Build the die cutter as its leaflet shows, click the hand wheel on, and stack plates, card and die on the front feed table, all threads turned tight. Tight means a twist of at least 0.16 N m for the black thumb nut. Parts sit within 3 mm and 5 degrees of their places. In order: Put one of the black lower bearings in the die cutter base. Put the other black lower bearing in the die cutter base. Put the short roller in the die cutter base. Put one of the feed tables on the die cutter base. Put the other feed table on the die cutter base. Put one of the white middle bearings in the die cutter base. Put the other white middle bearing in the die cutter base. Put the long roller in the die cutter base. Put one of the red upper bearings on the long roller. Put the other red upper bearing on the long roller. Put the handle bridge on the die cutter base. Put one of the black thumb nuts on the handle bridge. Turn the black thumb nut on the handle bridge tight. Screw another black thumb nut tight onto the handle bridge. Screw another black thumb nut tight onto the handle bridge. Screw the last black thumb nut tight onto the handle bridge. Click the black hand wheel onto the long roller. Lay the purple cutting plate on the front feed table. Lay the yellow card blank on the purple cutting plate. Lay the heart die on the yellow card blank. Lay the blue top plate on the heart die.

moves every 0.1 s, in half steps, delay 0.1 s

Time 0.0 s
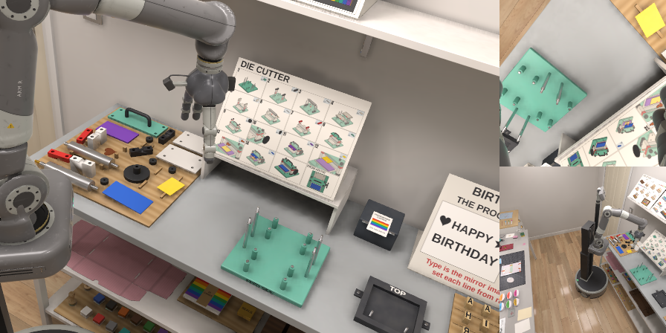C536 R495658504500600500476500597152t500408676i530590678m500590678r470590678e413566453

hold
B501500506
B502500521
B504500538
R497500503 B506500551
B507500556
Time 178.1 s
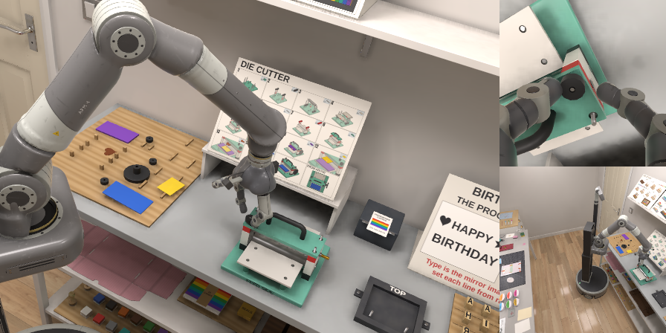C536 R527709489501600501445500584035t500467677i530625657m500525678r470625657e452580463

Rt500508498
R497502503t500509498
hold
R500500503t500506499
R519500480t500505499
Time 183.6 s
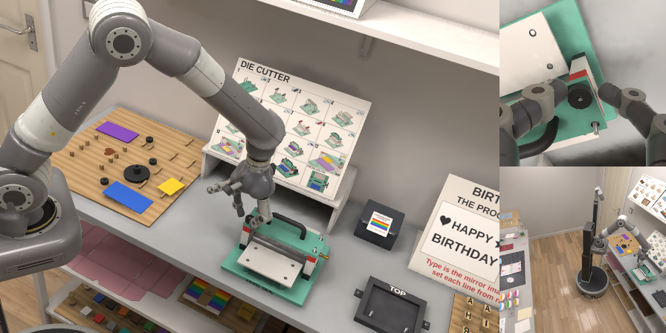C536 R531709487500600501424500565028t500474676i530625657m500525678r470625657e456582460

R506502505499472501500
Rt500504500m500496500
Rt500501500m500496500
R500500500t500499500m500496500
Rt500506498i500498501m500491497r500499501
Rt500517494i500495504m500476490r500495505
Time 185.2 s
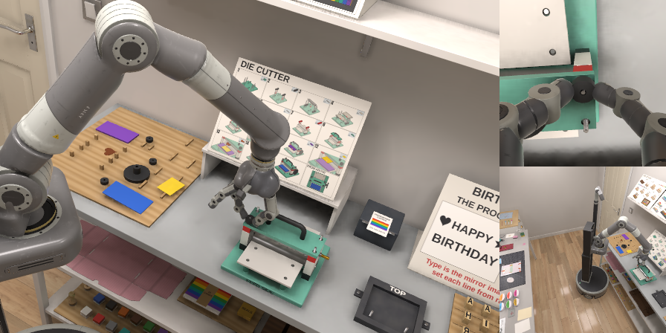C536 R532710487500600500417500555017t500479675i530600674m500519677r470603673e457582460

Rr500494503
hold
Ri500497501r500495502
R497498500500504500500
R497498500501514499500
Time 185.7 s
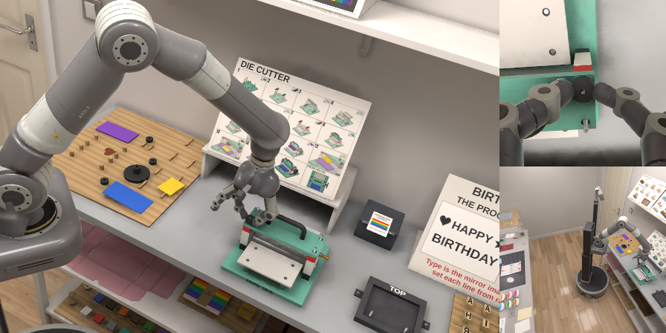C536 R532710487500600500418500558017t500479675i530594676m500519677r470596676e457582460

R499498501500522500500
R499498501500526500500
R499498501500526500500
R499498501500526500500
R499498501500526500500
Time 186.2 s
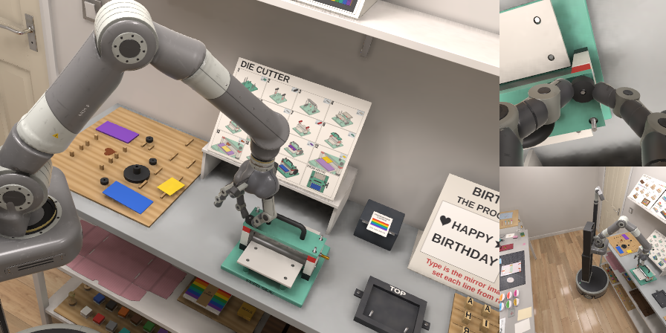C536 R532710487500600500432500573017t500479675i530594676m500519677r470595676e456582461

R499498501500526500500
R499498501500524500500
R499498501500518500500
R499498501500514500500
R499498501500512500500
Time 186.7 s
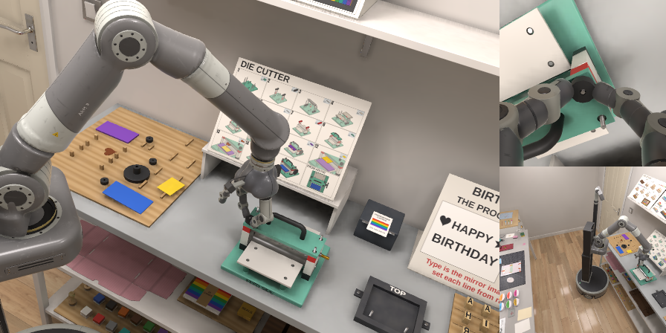C536 R532710487500600500447499584017t500479675i530594676m500519677r470595676e456582462

R499498501499510499500
R499498501499510499500
R499498501500510500500
R499498501500510500500
R499498501500510500500
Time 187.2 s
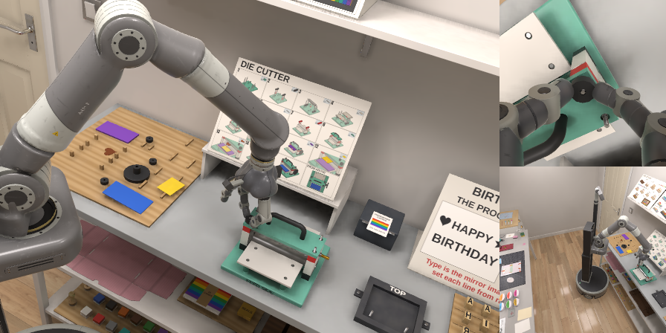C536 R532710487500600500453500588017t500479675i530594676m500519677r470595676e456582463

R499498501500510500500e495498509
R499498501500512500500
R499498501500512500500
R500500500500496500500
hold
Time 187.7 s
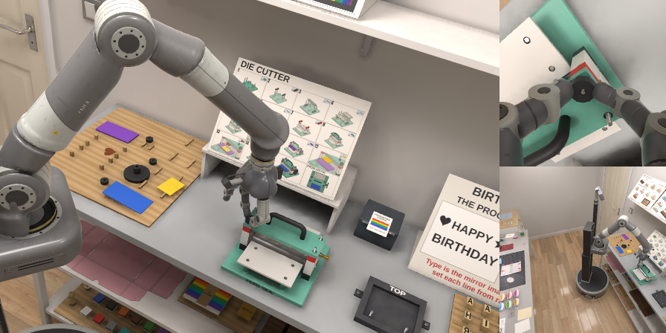C536 R532710487500600500456500590017t500479675i530594676m500520677r470595676e456582464

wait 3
Rt500515494m500477490
Rt500501500m500497500
Rt500499500m500501500
Rt500498500m500502500
Rt500497499m500503499
Rt500497500m500503500
Rt500497500m500503500
hold
R500492500t500498500m500501500
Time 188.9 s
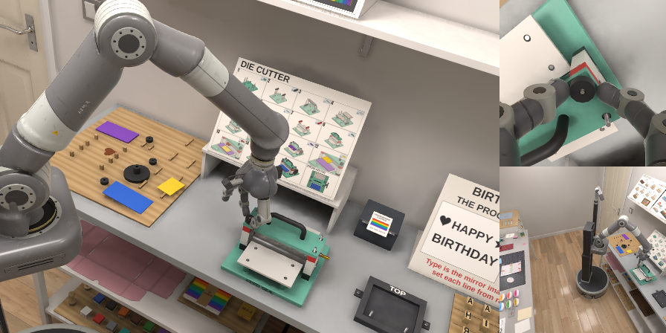C536 R532710487500600500456500590027t500474675i530594676m500524678r470595676e456582464

R500476500t500498500
R486468509500506500500t500495500i500514493m500504500r500513493
R457476531500518500500i500517491m500505500r500520489
R434488553500532500500i500517490r500520488
R416496566500546500500t500498500i500516489r500517488
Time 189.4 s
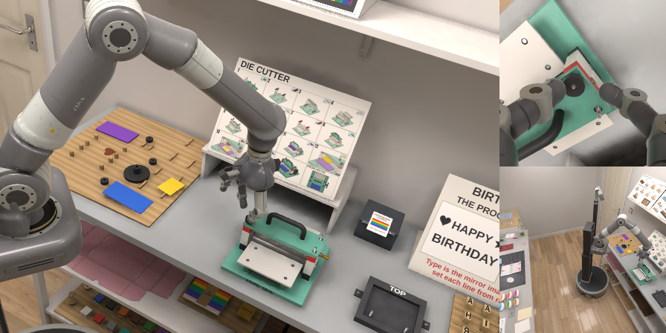C536 R526704492500600500465500594036t500469676i530607670m500528678r470610668e448578466

R409498571501552501500i500514490r500511491
R407500572501550501500i500511492
R406500571501548501500i500506495r500504497
R407500572501548501500
R407500572501548501500r500501499
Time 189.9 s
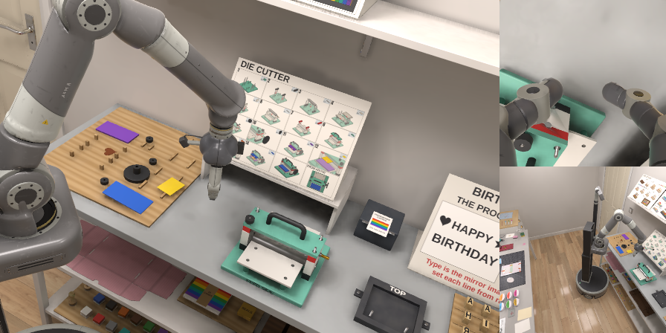C536 R498704514501600501517499599038t500468676i530623658m500530678r470624657e434573471

R407502572501548501500i500502498
R407502572503546500500
R406502571503546500500
R406500571501548501500
R407500572500548500500
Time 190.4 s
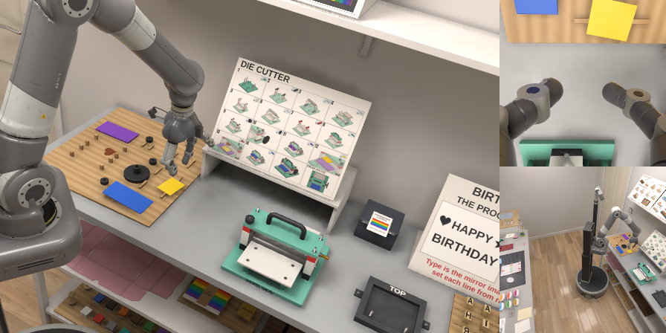C536 R475704533502600502555498583038t500468676i530623659m500530678r470624657e423571475

R412504576501548499500
R416512580503552500500
R430526586501556501500i500503497
R453546591501558501500
R479562590503558500500
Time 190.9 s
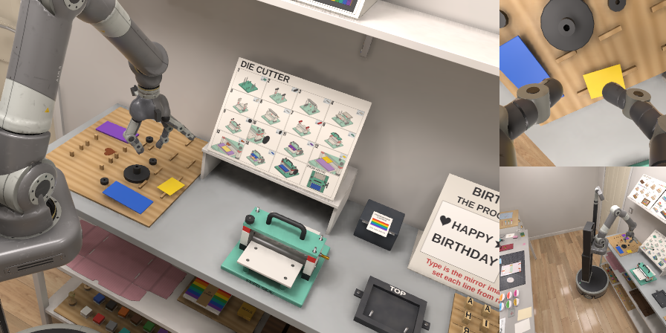C536 R452710558503600500592497540038t500468676i530623659m500530678r470624657e420576490

R502570582503552497500
R516564565501542499500
R517546543503528500500e502538554
R515526522504514498500
R507508507
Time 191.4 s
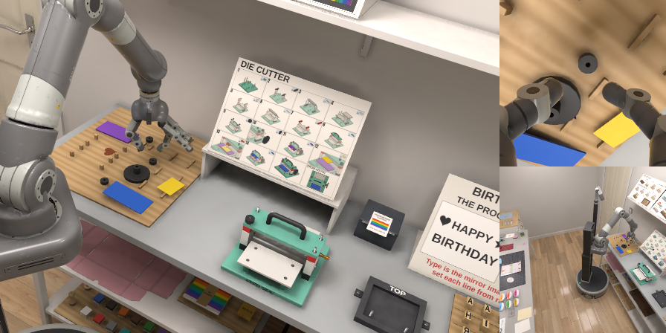C536 R454725574504600499600496507038t500468676i530622659m500530678r470624657e420588509

R503500500503502500500
hold
R501500499500500500500
hold
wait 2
R500512500500498500500
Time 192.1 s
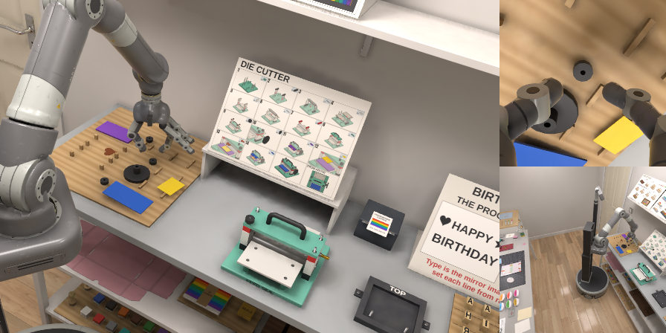C536 R455725574504600500600496506038t500468676i530622659m500530678r470624657e421588509

R500528500
R501544499
R501548499500498500500
R503538500
R503526500t500504500i500502498m500496500
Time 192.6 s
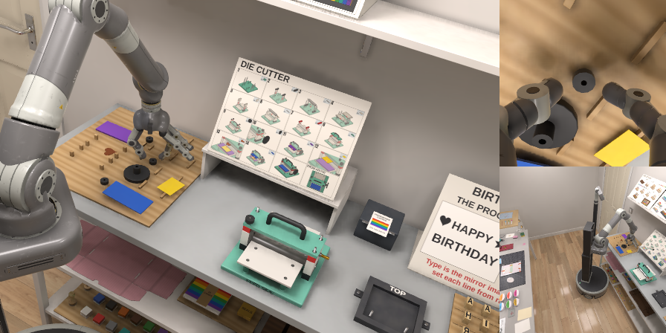C536 R455735574504600500600496508038t500468676i530622659m500530678r470624657e423593514

R501514499t500512500m500489500
Rm500489500
R501504499t500501500m500499500
Rt500505499i500502498m500495499r500498502
Rt500507498i500498502m500491497r500493506
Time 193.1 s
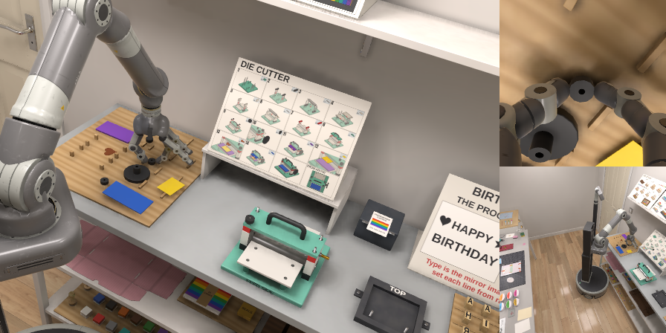C536 R455737574503600500600497508025t500474676i530621660m500522678r470624657e423594515

Rt500509497i500494505m500487496r500493506
R503502500i500492506m500490497r500492506
R504488498t500509498i500491506r500492506
R500468494i500493505r500492506
R489438479i500492505r500492505
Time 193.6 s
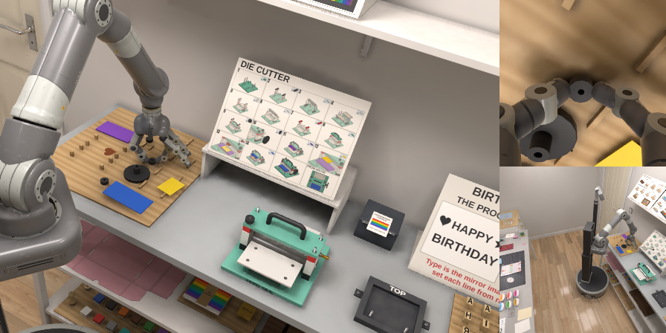C536 R455735574504600500600496507020t500476675i530611668m500519678r470614665e423592513

R483416465i500492505m500490496r500492505
R480404457r500492505
R480404454i500495503r500492505
R489406451i500496502r500492505
R503410445
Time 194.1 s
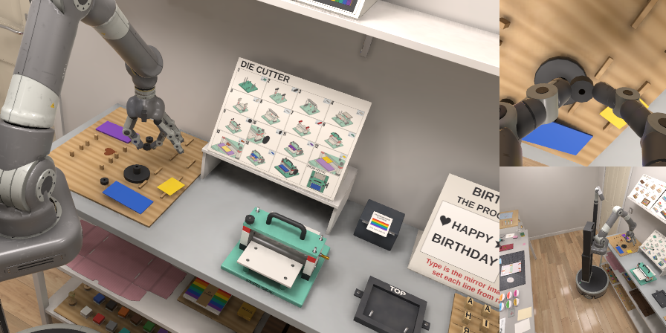C536 R451711564504600501600496508020t500477676i530602673m500520677r470602673e415576492

R525422436
R547440429499502501500i500497501r500499500
R569462430
R581480434
R587492437i500497501r500498500
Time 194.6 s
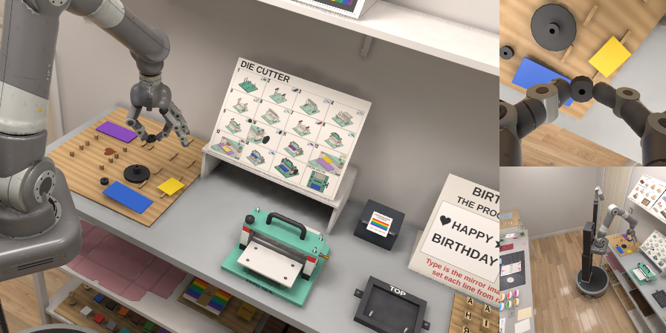C536 R462694545504600501600496507020t500477676i530597675m500520677r470598675e415570475

R589498438
R590500436
R591500438
R591500438
R589500438
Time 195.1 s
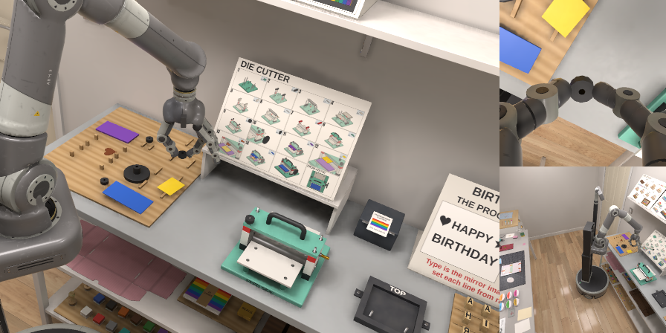C536 R487694528503600501600496507020t500477676i530595676m500520677r470595676e422570474

R589500438
R589500438
R590500439500502497500
R589500438
R589500438
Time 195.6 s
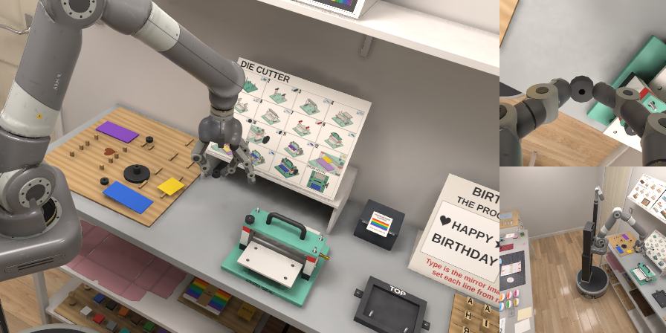C536 R512694510504600501600496506020t500477676i530595676m500520677r470595676e433574475

R590500439
R590500439
R589498438
R589498438
R589500438
